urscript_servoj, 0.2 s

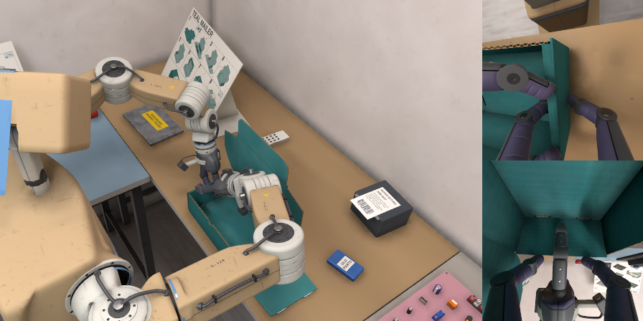R joints 93 13 -105 81 -23 16 -9, 464 81 89, 6 80 -60, -100 8 0, 60, tips 0 -38 146, 0 38 146. L joints 100 9 -105 68 -68 20 57, 468 85 33, -3 -24 -97, 9 97 -24, 6, tips 0 15 146, 0 -8 144. Torso joints 418. Base. Camera -59 -659 1019, 47 56 -68, 78 -62 3
servoj([1.6246, 0.2354, -1.8371, 1.4069, -0.3989, 0.2774, -0.1534]) # right
rq_move(135) # right
set_thumb([0.000, -0.038, 0.146]) # right
set_index([0.000, 0.038, 0.146]) # right
servoj([1.7403, 0.1527, -1.8308, 1.1838, -1.1813, 0.3426, 0.9954]) # left
rq_move(244) # left
set_thumb([0.000, 0.015, 0.146]) # left
set_index([0.000, -0.008, 0.144]) # left
set_torso([0.418])
set_base([0.000, 0.000, 0.0000])

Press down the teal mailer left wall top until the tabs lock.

servoj([1.6055, 0.2271, -1.8495, 1.3932, -0.3951, 0.2692, -0.1694]) # right
rq_move(133) # right
set_thumb([0.000, -0.039, 0.146]) # right
set_index([0.000, 0.038, 0.147]) # right
servoj([1.7402, 0.1516, -1.8312, 1.1810, -1.1811, 0.3461, 0.9940]) # left
rq_move(254) # left
set_thumb([0.000, 0.006, 0.143]) # left
set_index([0.000, 0.006, 0.137]) # left
set_base([0.000, 0.000, 0.0001])
